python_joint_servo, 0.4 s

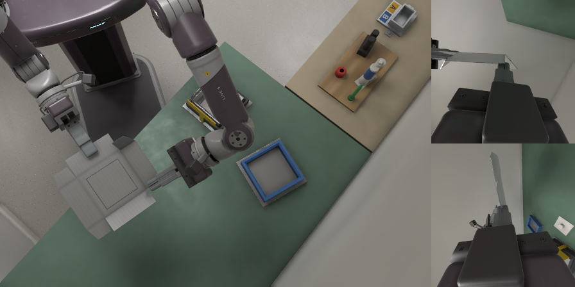R joints -25 -4 51 112 9 -53 80, 499 -18 348, 92 28 -29, -24 -20 -95, 0. L joints 12 56 5 61 -114 -79 -109, 614 97 331, 12 -89 -43, 96 22 -19, 1. Torso joints 849. Base. Camera 818 149 1314, -24 10 -96, 32 95 2
right.servo_j([-0.431, -0.076, 0.893, 1.961, 0.159, -0.922, 1.388])
right.gripper.move(0.000)
left.servo_j([0.201, 0.981, 0.094, 1.065, -1.981, -1.385, -1.907])
left.gripper.move(0.001)
torso.move(0.849)
base.move(0.000, 0.000, 0.000)

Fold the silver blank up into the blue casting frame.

right.servo_j([-0.483, -0.083, 0.772, 1.988, 0.225, -0.828, 0.633])
left.servo_j([0.201, 0.975, 0.108, 1.056, -1.983, -1.383, -1.903])
left.gripper.move(0.004)
